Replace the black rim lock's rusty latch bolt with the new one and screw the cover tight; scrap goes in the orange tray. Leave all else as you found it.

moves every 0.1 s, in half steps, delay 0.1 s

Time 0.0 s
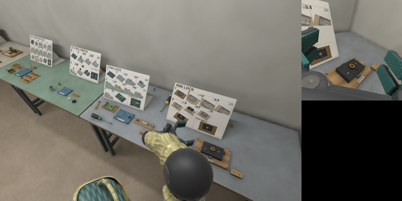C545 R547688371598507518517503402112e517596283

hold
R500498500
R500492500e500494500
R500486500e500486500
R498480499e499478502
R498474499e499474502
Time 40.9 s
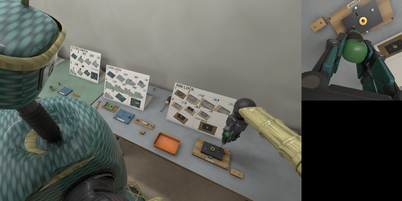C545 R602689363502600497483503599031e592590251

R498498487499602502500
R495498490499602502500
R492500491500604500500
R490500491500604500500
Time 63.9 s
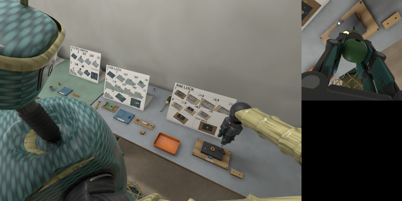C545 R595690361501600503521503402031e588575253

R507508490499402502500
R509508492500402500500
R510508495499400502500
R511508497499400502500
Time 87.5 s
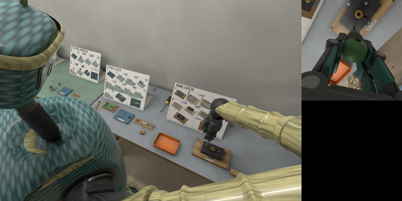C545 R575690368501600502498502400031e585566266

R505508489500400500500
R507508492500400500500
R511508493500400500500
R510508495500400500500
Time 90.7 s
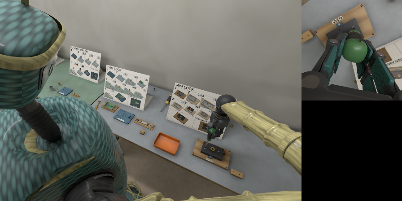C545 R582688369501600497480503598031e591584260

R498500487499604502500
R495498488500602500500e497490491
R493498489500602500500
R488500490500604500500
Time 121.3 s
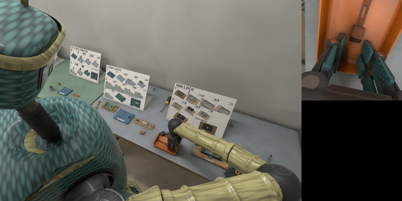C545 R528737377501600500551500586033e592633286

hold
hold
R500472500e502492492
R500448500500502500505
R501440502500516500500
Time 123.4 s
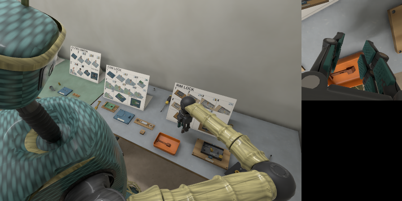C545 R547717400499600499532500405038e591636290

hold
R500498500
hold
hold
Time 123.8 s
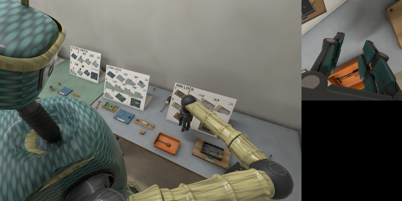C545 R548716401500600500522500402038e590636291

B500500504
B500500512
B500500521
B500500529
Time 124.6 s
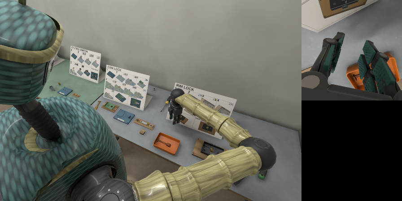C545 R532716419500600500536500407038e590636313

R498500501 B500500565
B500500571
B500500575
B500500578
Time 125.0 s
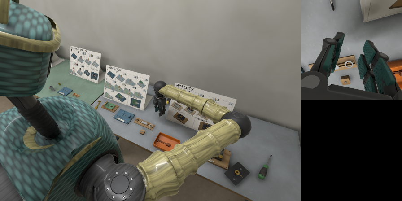C545 R505716439500600500554500416038e584636345

B500500580
B500500582
B500500583
B500500583
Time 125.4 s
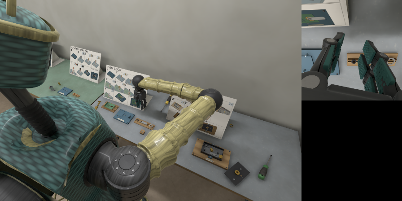C545 R469717456500600500573500431038e568636383

B500500581
B500500580
B500500576
B500500572
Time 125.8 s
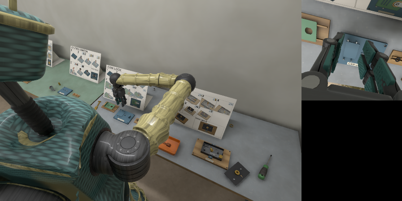C545 R429717463500600500587500451038e542636417

B500500567
B500500562
B500500556
B500500549
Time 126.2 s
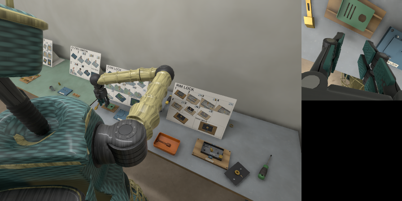C545 R396717461501600500595499469038e516636439

B500500541
R502500501 B500500533
B500500524
B500500516
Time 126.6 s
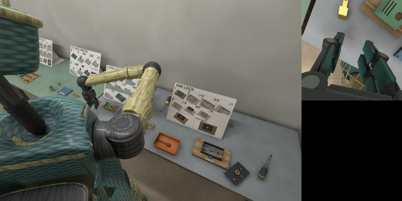C545 R378717458501600500598499480038e497636450

R504498499 B500500508
hold
hold
hold
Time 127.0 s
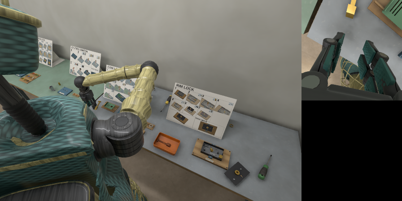C545 R375716457500600500598500482038e493636453

hold
R497500512
R493500523
R490498535
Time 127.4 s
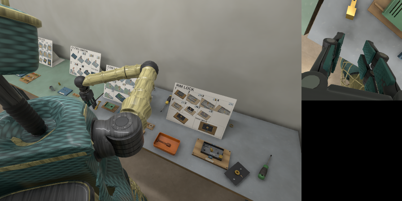C545 R375716458500600500598500482038e492636453

R486502542
R486524540
R489546530
R494552519
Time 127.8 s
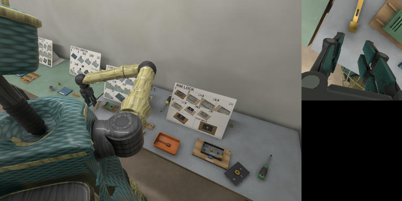C545 R372720467501600500598499482038e489636453

R497544510e493530496
R497526503e501520496
R498510499
hold
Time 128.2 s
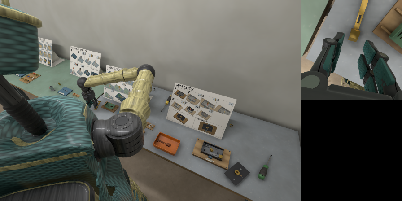C545 R372728469500600500598500482038e487642452

hold
R498520487
R497540476499500502500
R499542477
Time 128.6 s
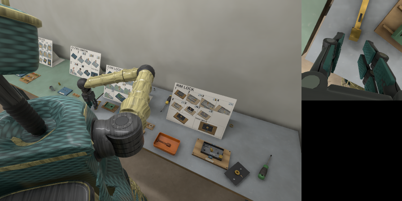C545 R371731467500600500598500482038e487642452

R501532490
R499528496
R501526498
R500516500
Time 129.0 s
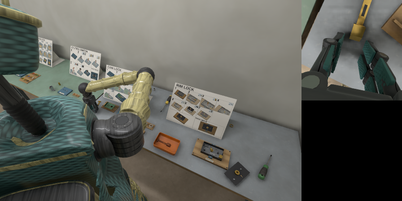C545 R371738464500600500598500482038e486646452

hold
hold
R500500500500500500472
hold
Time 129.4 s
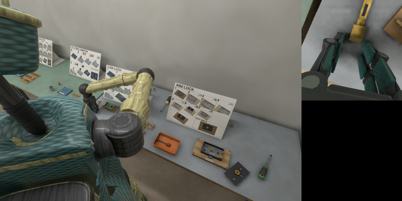C545 R371739465500600500598500482038e486647451

hold
hold
hold
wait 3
R500474500500496500500
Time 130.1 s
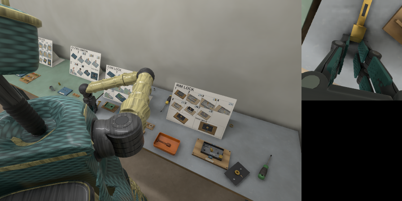C545 R371739465500600500598500482019e486647451

R504444499500486500500e513474504
R513424500502466501500
R524426497500444500500
R536436498500424500500
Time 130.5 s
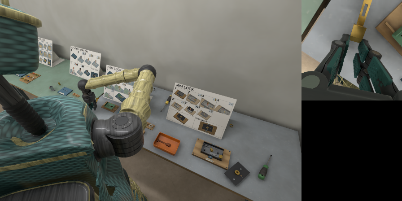C545 R373727465499600500600501500019e489642452

R549454498501410498500e544458498
R566468496501402498500e559468492
R581476495500402500500
R598484493500408500500
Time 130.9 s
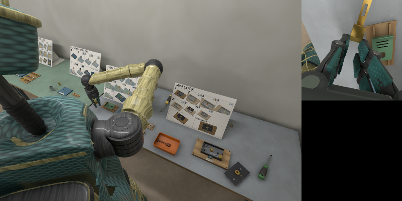C545 R385718464500600500577500563019e499633452

R609492492500412500500
R612496494500412500500e600480465
R614498494501412498500e602482459
R612500494501412498500e597480455
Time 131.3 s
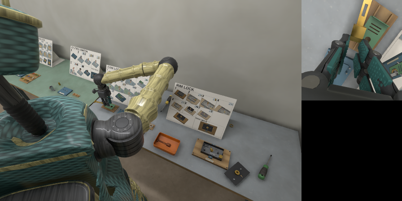C545 R409717462499600500521500598019e521626445

R608498494500410500500e591480452
R598500493500416500500e583488452
R585500494501426498500
R563500498501446498500
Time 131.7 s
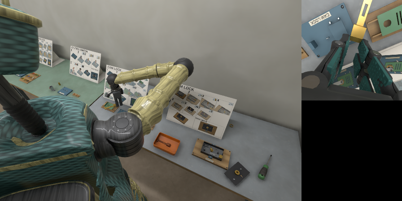C545 R431717461499600500458499591019e541623435

R538498499500466500500
R515500498498484499500
hold
hold
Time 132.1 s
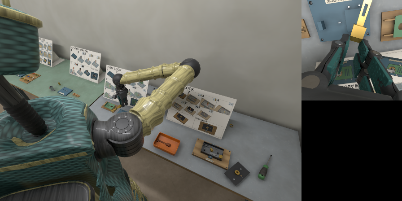C545 R439717460499600500439500579019e549621430

R500498500500500500500
R500498500
B500500497
B500500490
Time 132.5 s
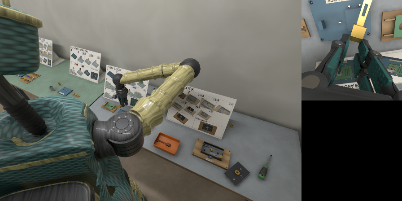C545 R439717461500600500439500579019e549621430

B500500480
R502498499 B500500471
B500500463
B500500455
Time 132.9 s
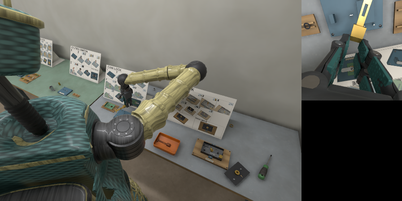C545 R450717459500600500444500583019e556621422

R501500498 B500500447
B500500440
B500500435
B500500430
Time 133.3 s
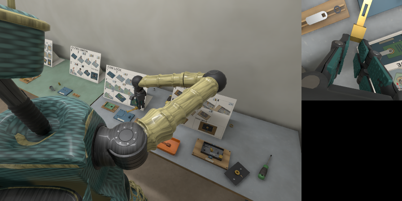C545 R476717452500600500459500591019e574621400

R500498500 B500500426
B500500422
B500500419
B500500417
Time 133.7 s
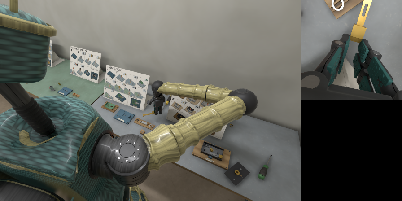C545 R510717435500600500481500598019e592621363

B500500417
B500500417
B500500419
B500500422
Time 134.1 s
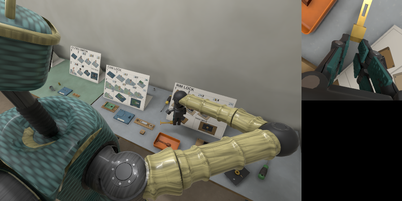C545 R541717408499600500505500600019e603621318

B500500425
B500500429
B500500434
B500500440
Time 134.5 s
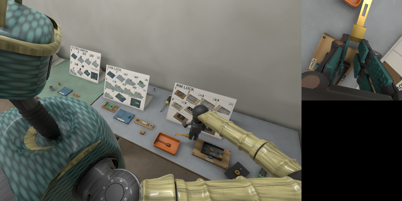C545 R562717379499600500527500596019e603621276

B500500446
B500500454
B500500462
R497500503 B500500470
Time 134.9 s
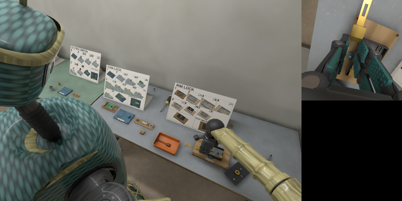C545 R573717356500600500542500591019e597621246

B500500478
R499498504 B500500487
R499498504
hold
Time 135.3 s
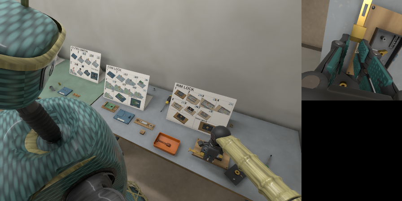C545 R576717347500600500547500588019e593621235

hold
hold
R512498503
R526498510
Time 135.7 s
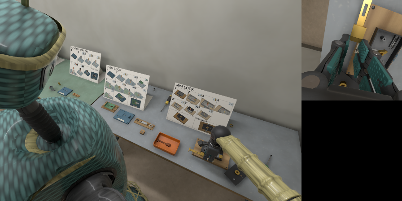C545 R576717348500600500547500588019e593621235

R547500516
R567500522
R582498526
R592498529501500498500
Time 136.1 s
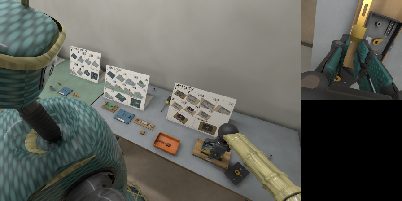C545 R588717351499600500547501588019e594620237

R593500530e504508528
R588506528e504514528
R573522522e504518530
R556538516
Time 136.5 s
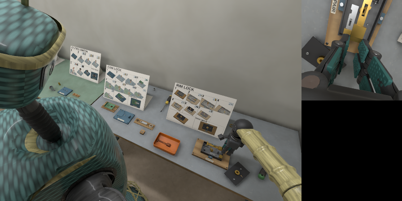C545 R607718357499600500547501588019e595621243

R534546512
R517546507
R506526502
hold
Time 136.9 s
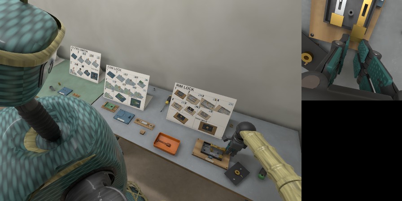C545 R614727359500600500547501588019e595625249

hold
hold
hold
hold
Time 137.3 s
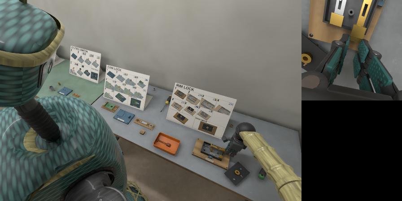C545 R614728359500600500547500588019e595626249

R498498501
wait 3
R496508499
R496514499499502498500
R498512499
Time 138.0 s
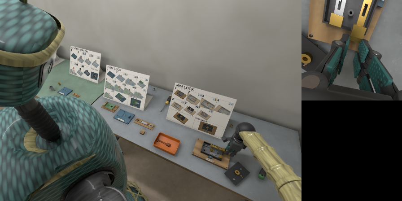C545 R614728359500600500547500588019e595626249

R499506502500500500500
hold
R499502502
R501504504
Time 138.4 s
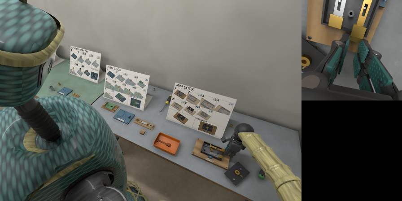C545 R614730359500600500548500588019e595626249

hold
hold
R500498500
hold
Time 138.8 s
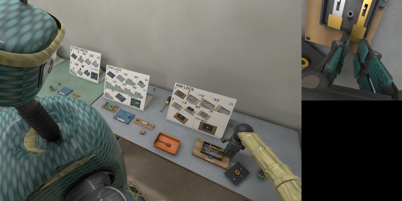C545 R614731359500600499547501588019e595627250

R500500500
hold
R500498500
hold
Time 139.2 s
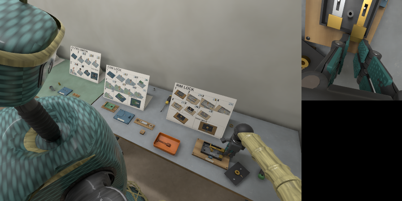C545 R614731359501600500547500588019e595627250

hold
R500502500
R500504500
R500504500
R501502498
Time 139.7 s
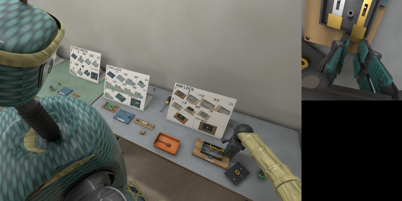C545 R614732359501600500547500588019e595627250

R501502498
R500502500
R499502502
R498502501
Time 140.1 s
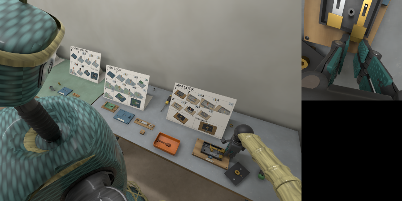C545 R614732359501600500548500588019e595627250

R498504501
R498506501
R500504500
R500504500
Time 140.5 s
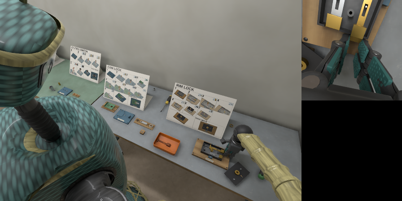C545 R614734359501600499547500588019e595628250

hold
hold
hold
R498498499500502500516
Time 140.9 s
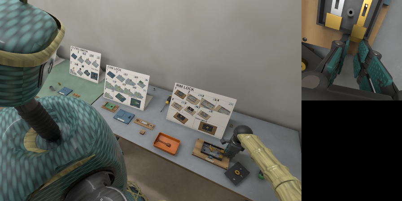C545 R614734359501600500547500588019e595628250

hold
R499500502500500500500
R499500502
R500488500
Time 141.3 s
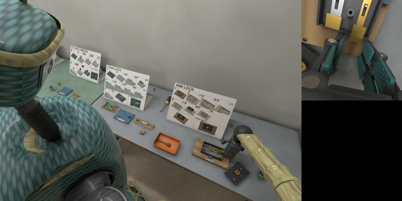C545 R614734359501600500548500588035e595628250

R498468499
R498454499
R498452501
R498466501
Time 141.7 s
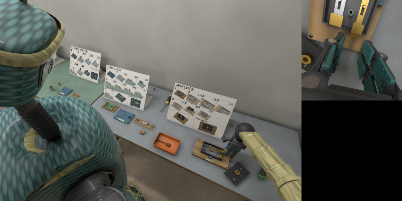C545 R614727359501600500548500588035e595625249

R499484502
hold
hold
R501498490500488500507
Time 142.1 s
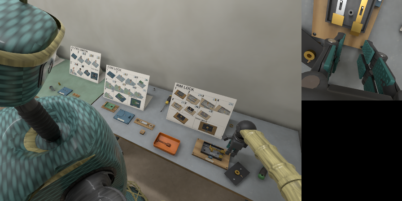C545 R614724359501600500548500588035e595623248

R503494476500472500500e497500474
R505494456500452500500e494502457
R507496440500436500500
R508498429500424500500
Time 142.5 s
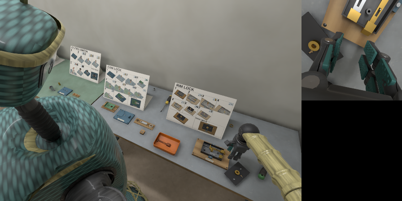C545 R615723352501600500523500597042e595623243

R509502428500418500500
R508504431500420500500
R507508440500432500500e485502444
R505514456500450500500
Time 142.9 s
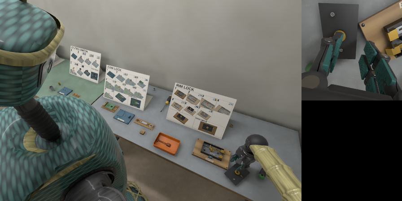C545 R617724337500600500465500594042e592621229

R504520472498470499500
R503512490498486499500
R499504498
R498500501
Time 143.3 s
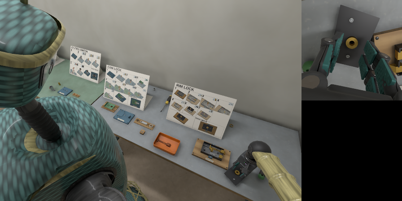C545 R618727331500600500447500585042e590622224

R498500499500500500500
hold
R499502502
R499516502
